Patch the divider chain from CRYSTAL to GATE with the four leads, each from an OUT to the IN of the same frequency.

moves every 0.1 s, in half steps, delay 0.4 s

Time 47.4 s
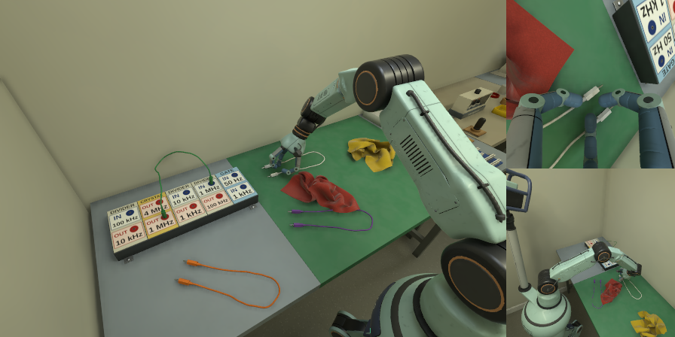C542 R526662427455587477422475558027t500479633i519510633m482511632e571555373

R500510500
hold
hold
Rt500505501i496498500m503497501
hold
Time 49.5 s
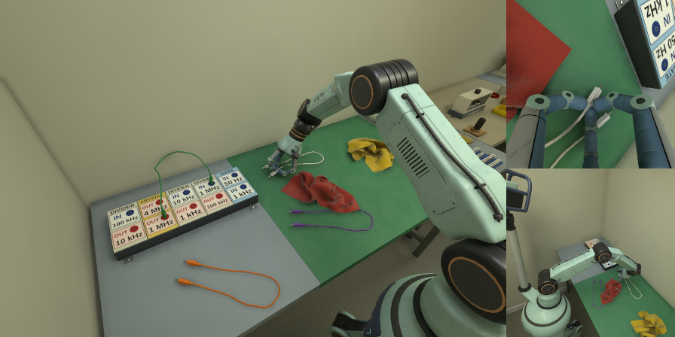C542 R524662426456587476421475556007t500486632i510506630m493505631e569558374

Rt500503499i498499500m505496497
R500498500t500504498i497499499m507495496
Rt500505497i495498498m508494494
Rt500507496i494497496m509493493
hold
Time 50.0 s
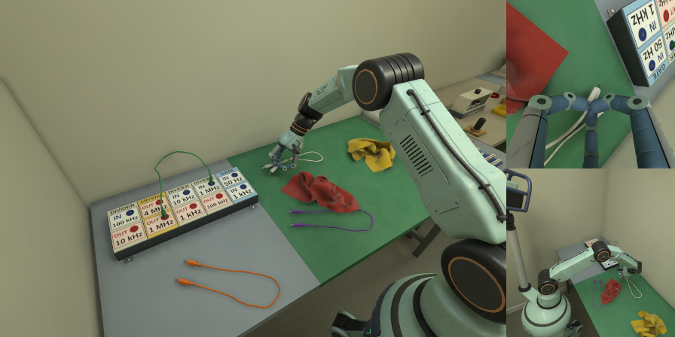C542 R525657426456587476421475556003t500488631i508504629m494505631e570554372

hold
R495476496502498499500
R489450489507494498500
R476428473514486494500
R463416454524478488500
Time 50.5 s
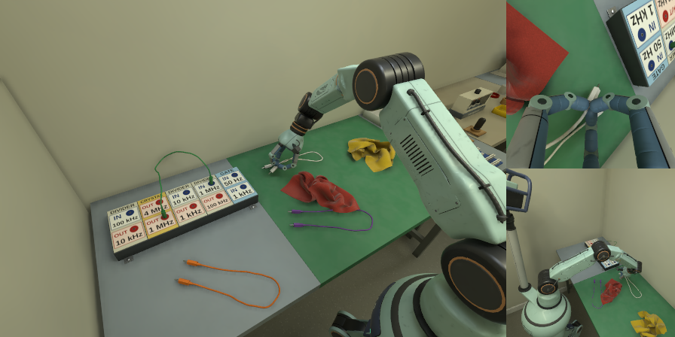C542 R525657426456587476421475556002t500489632i507503630m494505632e570554372

R451412439534470482500
R441414428539464480500t500507495i493497496m510493492
R438422425541462478500t500507496i494498497
R438430425543460479500i493498496
R438442423543460479500i494498496
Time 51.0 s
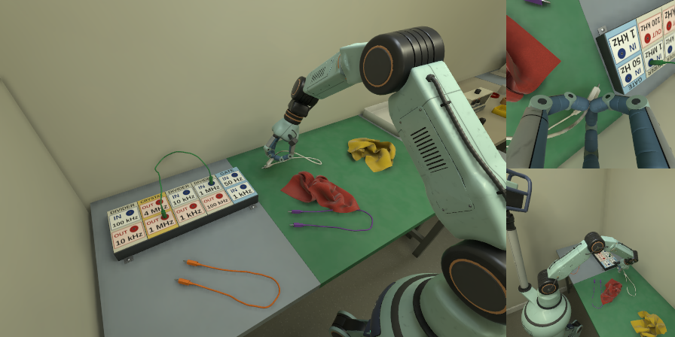C542 R518640419464592485413474542002t500489632i507503630m494505632e567540362

R436450418546460477500m510493492
R428468414546460477500
R423490418543462479500
R414528449541464480500
R412566482536466483500
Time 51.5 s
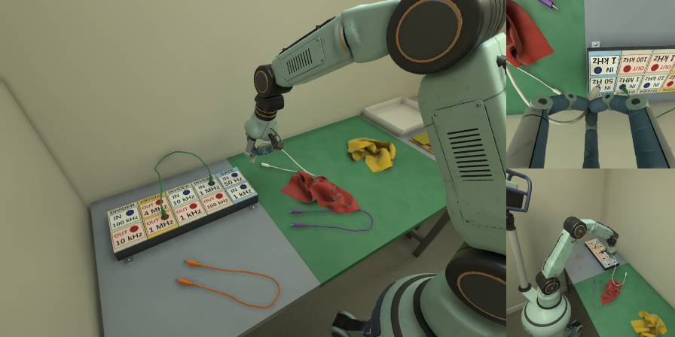C542 R502621399485598515401485498002t500489632i507503630m494505633e561520335

R428582505527474487500t500508495i492497495m511492491
R452580516519484491500t500509494i491496494m513491490
R475568516509492496500t500510493i490495493m514490488
R489554511
R498540508t500509494i491496494m512491490
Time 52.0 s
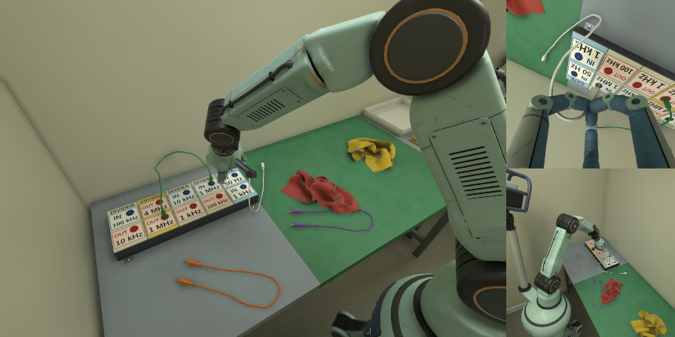C542 R480627386492588547407511464002t500489632i507503630m494505633e549521322

R501526504t500508495i493497496m511492492
R501512502
Ri493497495
R502502501m511492491
hold
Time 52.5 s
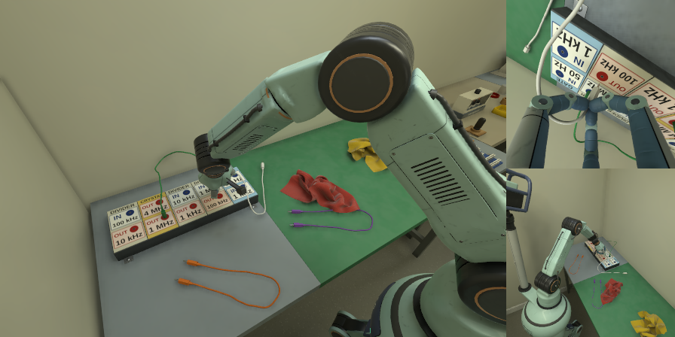C542 R474642389492585552410516460001t500489633i507503630m494505633e537532327

hold
hold
hold
hold
hold
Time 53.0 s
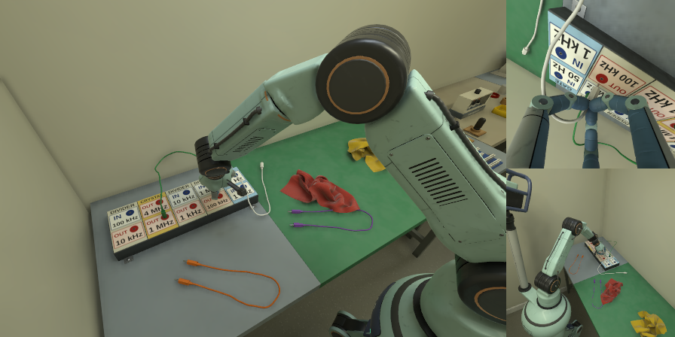C542 R474643389492585552410515460001t500489633i507503631m494505634e537533327

R501504496499500502500
R504510495499500504500
R503512497499500504500
R500512500499500504500
R499510504
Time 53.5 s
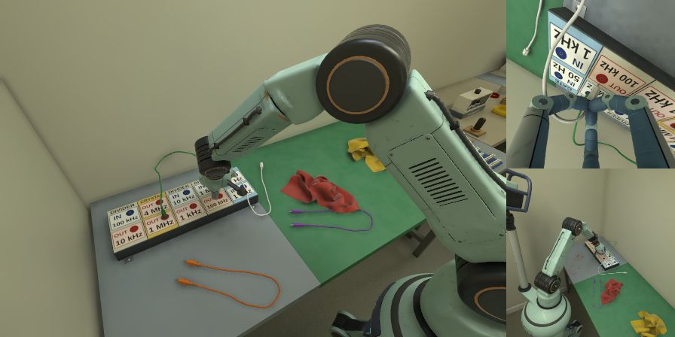C542 R474643389492585552410515460001t500489633i507503631m494505634e537533327

R496508505
R496508505
R497508503
R498508501
R498508501
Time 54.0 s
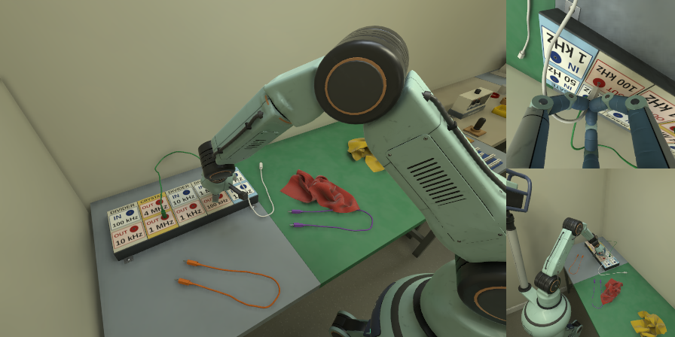C542 R474646389489585551409512460001t500489633i507503631m494505634e537533328

R500508500t500509494i491496494m512491490
Rt500510493i490496493m514491488
Rt500511492i489495492m515490487
hold
R500502500t500508495i493498496m511492491
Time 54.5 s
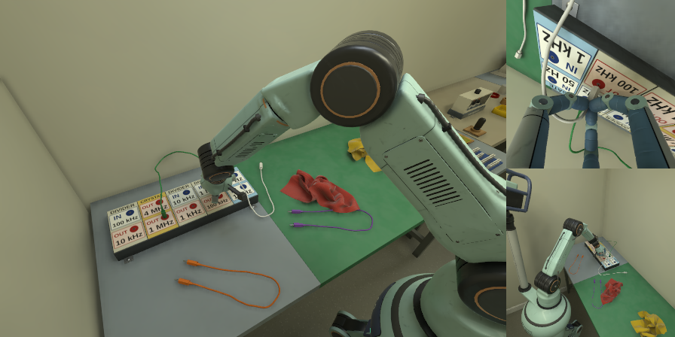C542 R474648390489585551409512460001t500489633i507503631m494505634e536535328

Ri493498496
R500502500t500510493i491497494m513491489
R500506500t500514490i487494489m518488483
R500510500t500516488i484493487m520487480
R500518500t500517486i482492484m522486477
R500524500
R500528500
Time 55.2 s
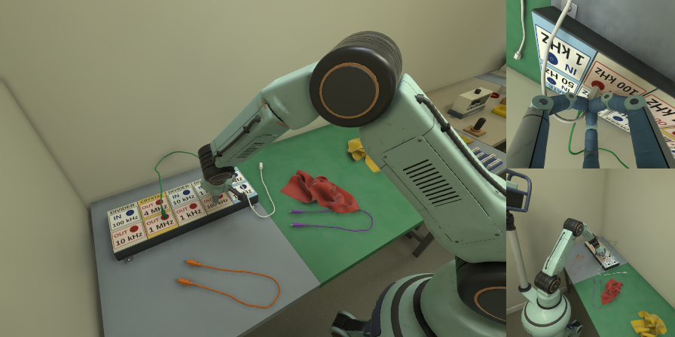C542 R474649390489585551409512460001t500489633i506502630m494505634e535535328

R499528502
R499530502
hold
R499530502
Rt500517488i483492487
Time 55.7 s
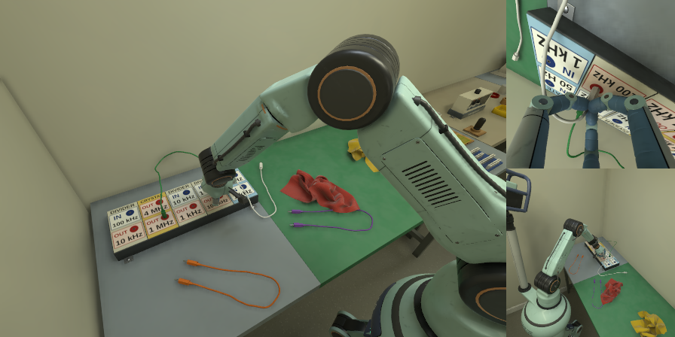C542 R474650389489585552409512460001t500489632i506502629m494505634e535536329

hold
hold
R499514502498500499500t500515490i485494489m520487480
R499502502500500500500t500506495i495499497m508494490
R499498502t500494500i507506503m493502498
R500492500t500490500i512509504m488505499
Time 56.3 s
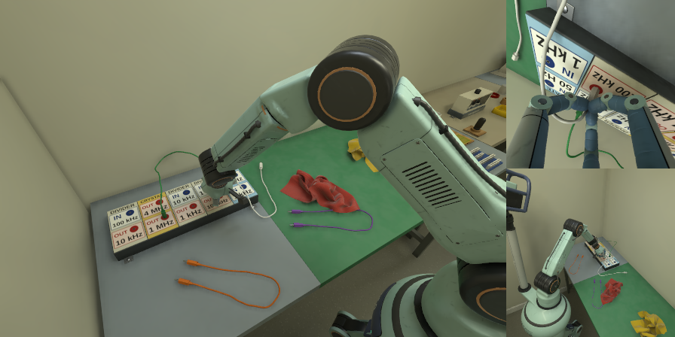C542 R474651389488585552409512460001t500489632i506501628m494505633e534536329

R502472492t500489501i512509504m486506500
R502450486501498498500t500494501m491504501
R494424498502490492500i503502501m497502501
R486408519502480484500
R480404550505468474500t500501500
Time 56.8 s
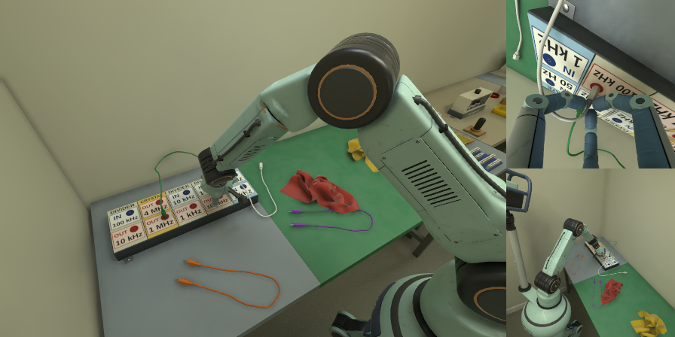C542 R474649389488585552409512460016t500482632i513507631m487508632e535535328

R476410578507460467500
R481426597506454462500
R491440606507450460500
R515458612509448459500
R538480610511448460500
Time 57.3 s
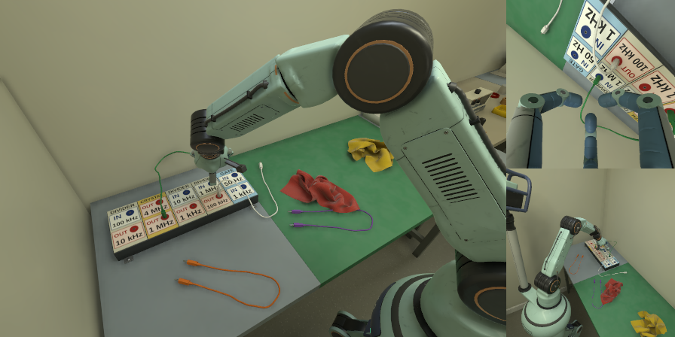C542 R471627395491585553421526444027t500479633i518510633m481511633e541528326

R566510591510452463500
R587536568508456465500
R591548538506464471500
R582548512505474481500
R565538504503486488500
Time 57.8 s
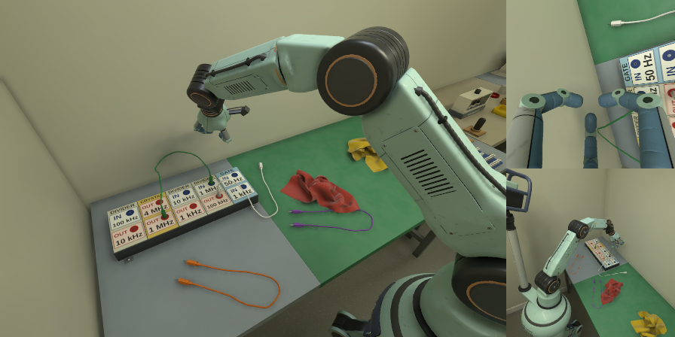C542 R476615424498583556468552421026t500479633i518510633m481511633e540535337

R551526504
R533512509
R520500510500500500500
R509498507
hold
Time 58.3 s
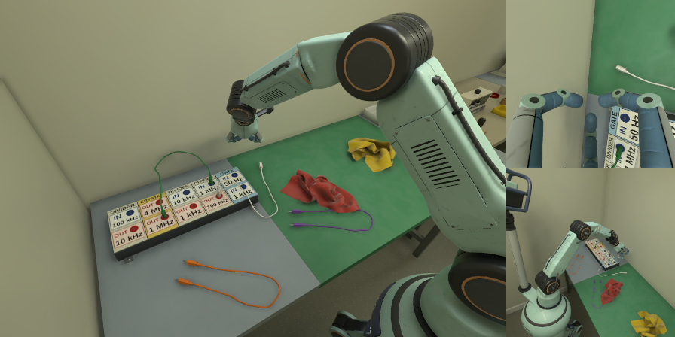C542 R497626431500581559500559419026t500479633i518510633m482511633e548532341

R499500502
hold
hold
hold
B500501500
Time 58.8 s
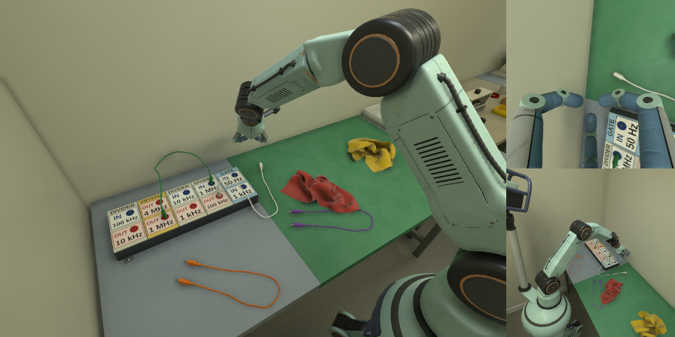C542 R501627433500581559500559419026t500479633i518510633m482511633e550531341

B499505500
B497511500
B495517500
B494522500
B493527500
B492530500
B491532499
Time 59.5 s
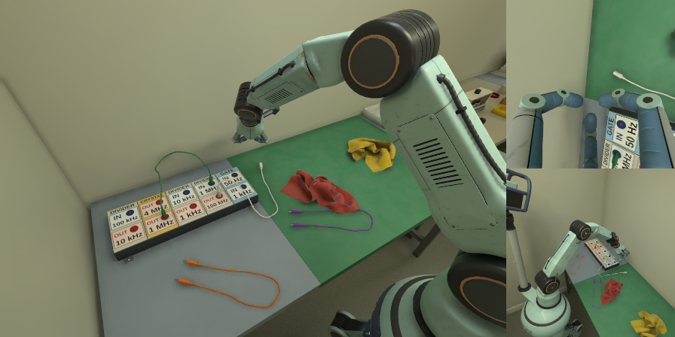C542 R500627431500581558500558419026t500479633i518510633m482511633e549531339

B490535499
B490536500
B491535500
B491534500
B491532500
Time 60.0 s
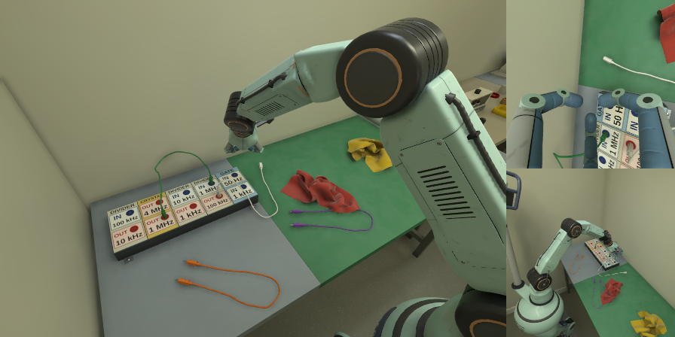C542 R495627416500581559500559419026t500479633i518510633m482511633e544531325

B492529500
B494525500
B495520500
B496515500
B497510500
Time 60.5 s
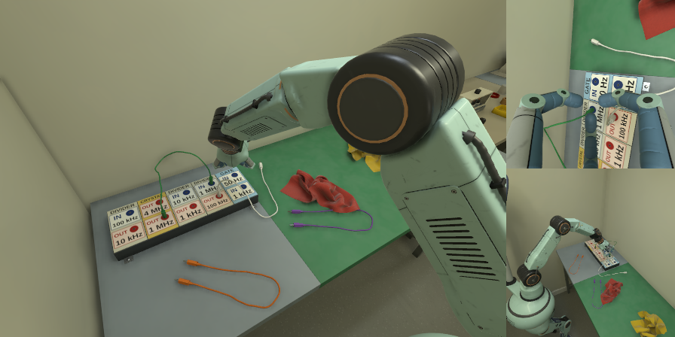C542 R488627398500581559500559419026t500479633i518510633m482511633e537531306

hold
hold
hold
R513498522
R527498545
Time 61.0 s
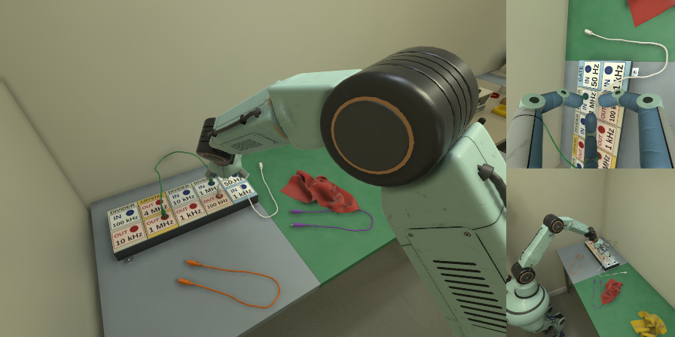C542 R484626388501581559500559419026t500479633i518510633m482511633e533531297

R541510568
R553522585
R559536595
R563544601
R563550603
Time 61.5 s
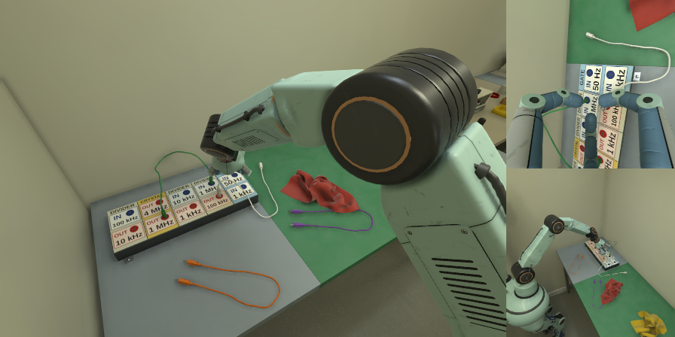C542 R486626391501581559500559419026t500479633i518510633m482511633e534532299

R561554600
R546560579
R531568554
R514564531
R506552516
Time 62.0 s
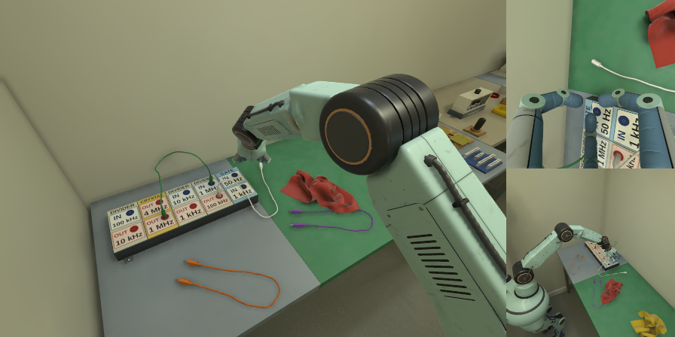C542 R503636418501581558500558419026t500479633i518510633m482511633e539545315

R502538509
R501524504
R499514502
hold
hold
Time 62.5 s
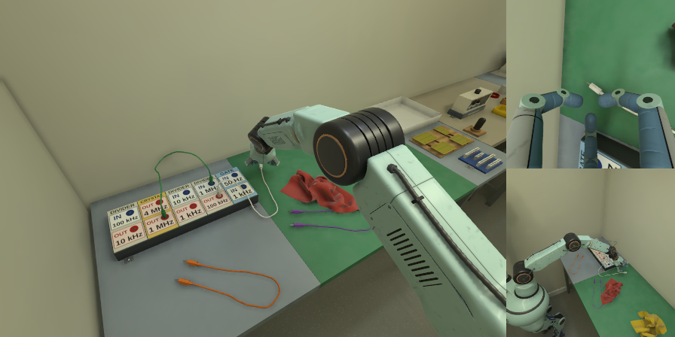C542 R511653432501581558500558419026t500479633i518510633m482511633e541561325

hold
hold
hold
R499500498
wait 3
R500510508500496500500
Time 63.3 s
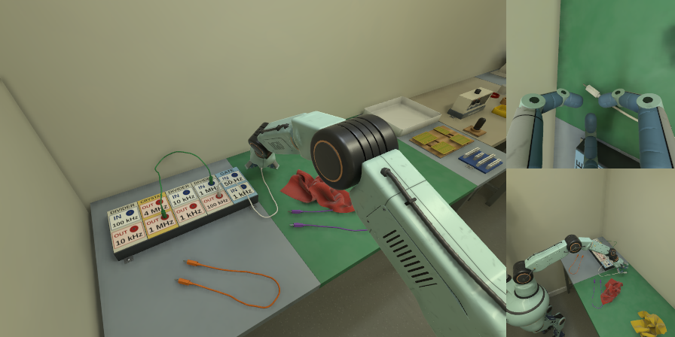C542 R511656433501581559500559419026t500479633i518510633m482511633e541564326

R498522516500492500500
R497534520500490500500
R497538520501488502500
R498534514
R500526506500496500500
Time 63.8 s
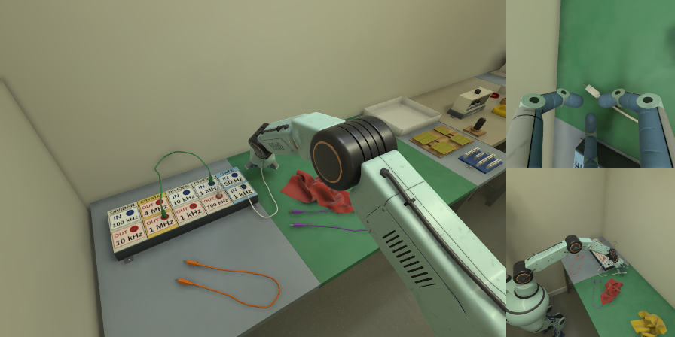C542 R511658433499581559502559419026t500479633i518510633m482511633e541564327

R499518502
R500514500
R500512500
hold
hold
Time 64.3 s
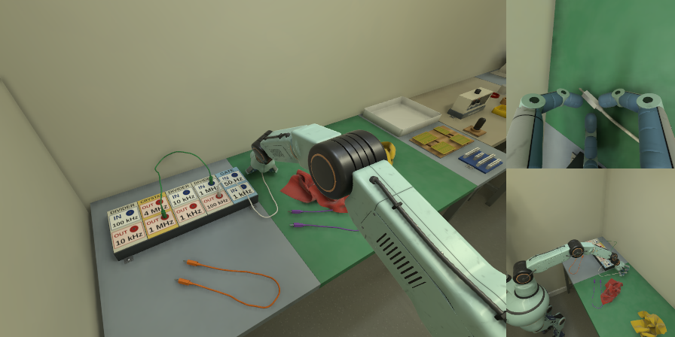C542 R510666437495581558507559419026t500479633i518510633m482511633e542573330

R502506501t500505500i495499500m504499500
R502502499
R500504500i495499500m504499500
R500506500t500504500i495499500m504499500
R500508500t500504500i496499500m504499500
R500510500t500504500i496499500m504499501
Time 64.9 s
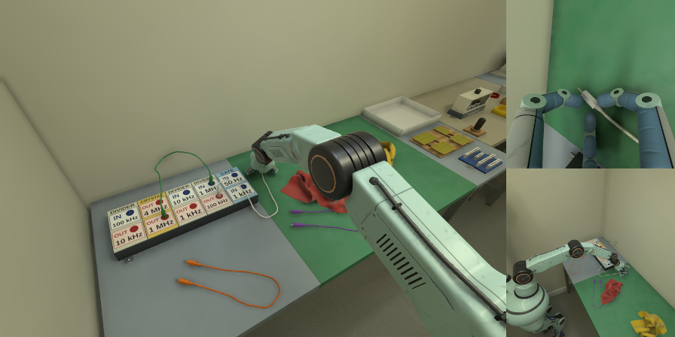C542 R510666437495581558507558419021t500482633i517508632m483508632e542574330

Rt500502500i496499500m504499501
R502512501t500501499i497500499m502500499
Rt500503498i495499497m504499497
R501510502t500503498
R499502502
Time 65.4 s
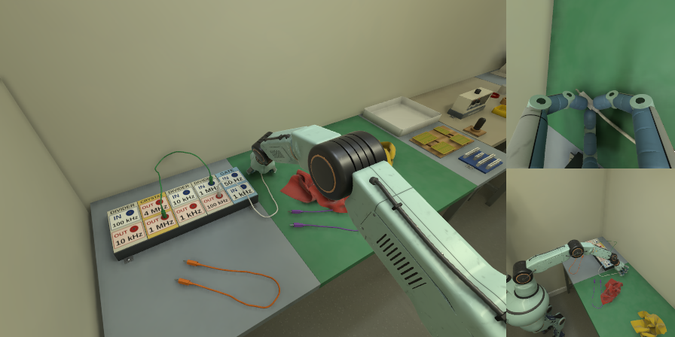C542 R510666437495581559507559419011t500486633i512506633m488506633e542574330

R499496502m505499497
R500486500i495499496m506499496
R500478500i494498496m506498496
R500474500t500502499i494497496m506498496
R500472500i494497496m506497496
R502472501i494497496
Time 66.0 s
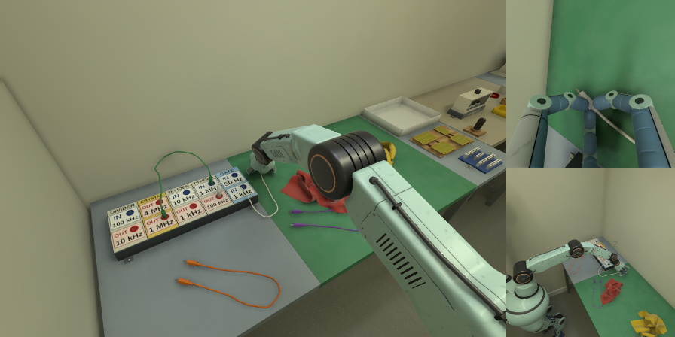C542 R510666437495581558507559419009t500489631i512506632m488506632e542574330

R502476501t500503498i493497495m507496495
R500480500t500504498i493496495
R500488500t500504497i492496494m508496494
R500494500t500505497i491495494m509495493
Ri491495493
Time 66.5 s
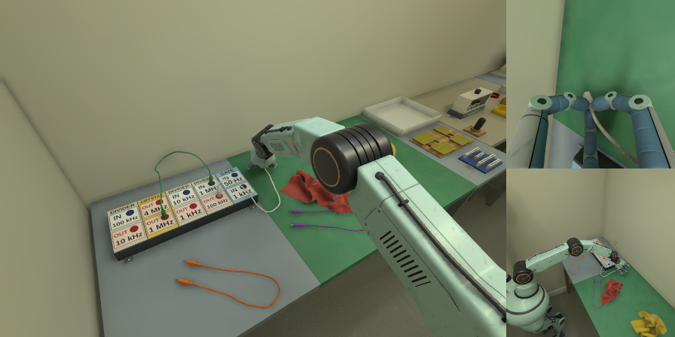C542 R510659437495581559507559419007t500489631i510505631m489506631e542569329

Rt500506496i490495492m510494492
Ri489494492m511494492
Rt500507496m511494491
hold
R498496499
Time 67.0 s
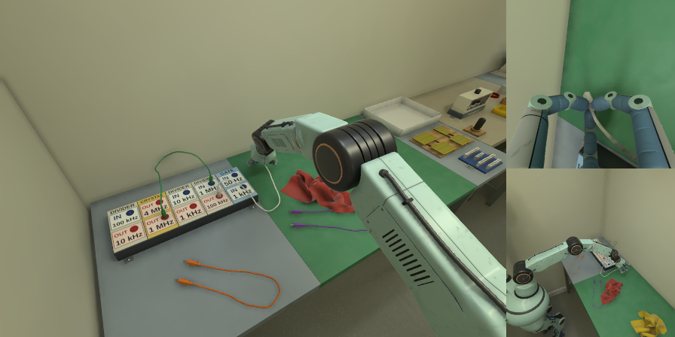C542 R510656437495581558507559419007t500489631i510505631m489506631e543567328

R497476497
R493452494500502500500
R485424486499506504500
R475408477495512509500
R464398465491522518500
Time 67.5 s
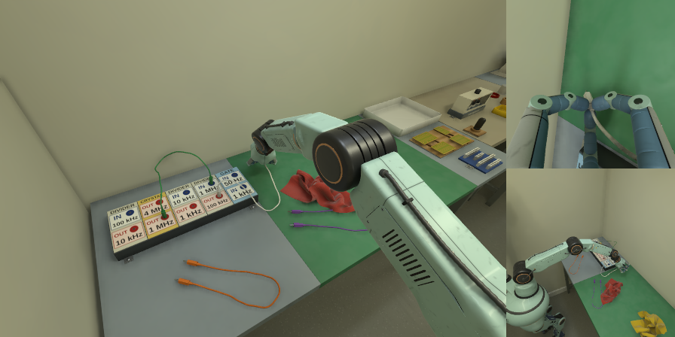C542 R510655437495581558507559419007t500489632i510505632m489506631e543567328

R454396458487534525500
R447400450483542531500
R444410447483546533500
R439420442480548534500
R437434441478548533500
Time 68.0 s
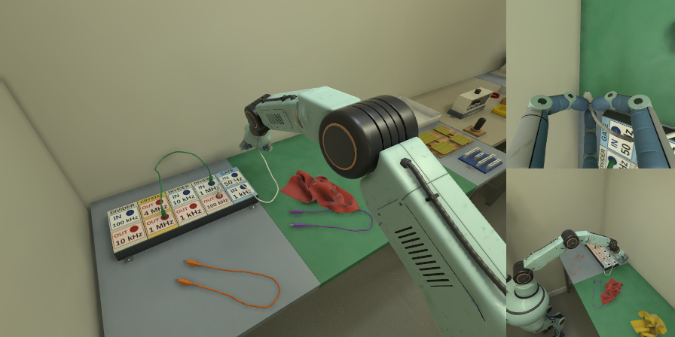C542 R503632430494583556490555417007t500489632i510505632m489506631e542554322

R434446438476550533500t500509494i487493490m513493491
R433458436475550530500
R431468435474550528500
R428478432472550527500
R426492430470550525500
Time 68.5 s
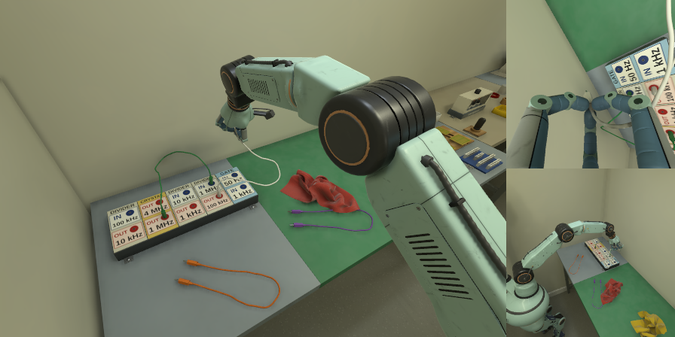C542 R487610415489589545440530426007t500489632i510505632m489506631e539544314

R425502427469550522500
R421516424467550522500
R420526424467548520500
R421542424467548516500
R423554425468544512500
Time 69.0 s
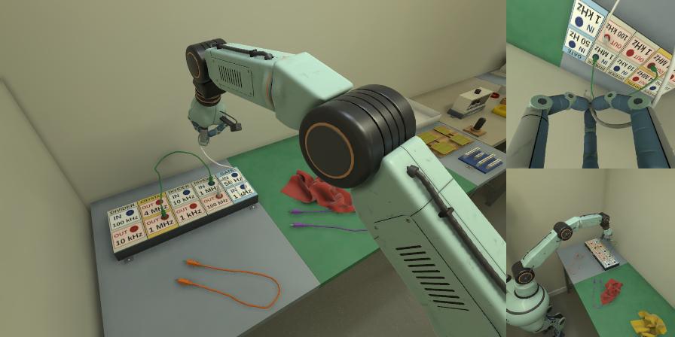C542 R469604397483594530410498455007t500489632i510505632m489506632e532545310

R423564425468540510500
R425566427473534507500
R433556436480524505500
R441544442489514503500
R453526454496506501500
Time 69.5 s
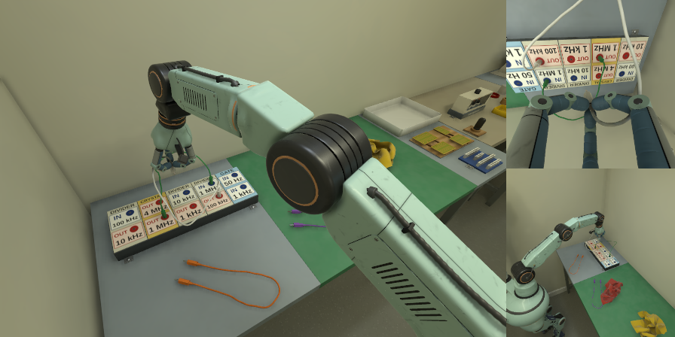C542 R445615374476597508403476508007t500489632i510505632m489506632e522554308

R463512463
R473502476
R485498486
R491498493
R497498497499500502500
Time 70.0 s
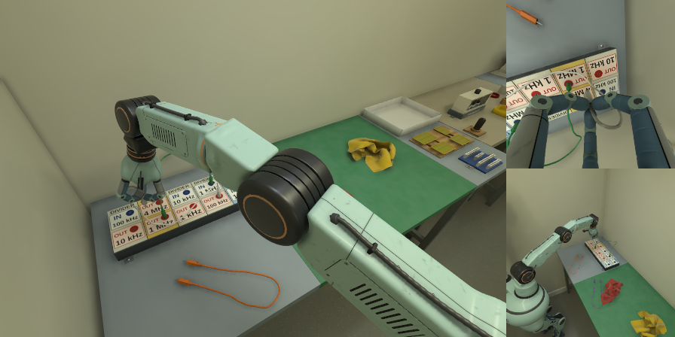C542 R430627359474597500407475526007t500489632i510505632m489506632e512565304

hold
R500498500
hold
hold
hold
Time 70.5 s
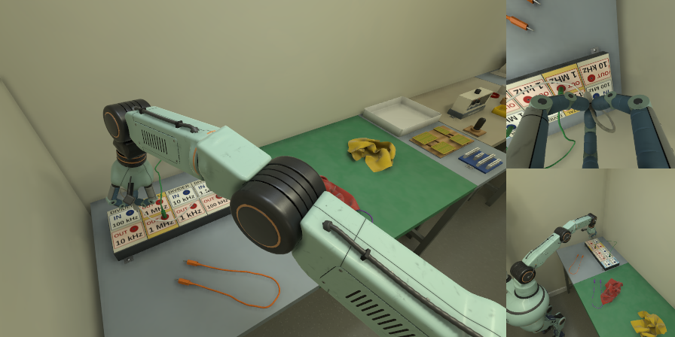C542 R425627355474596500407475526007t500489632i510505632m489506632e510567302

B508500500
B523498500
B538496500
B546494500
B545494500
B536496500
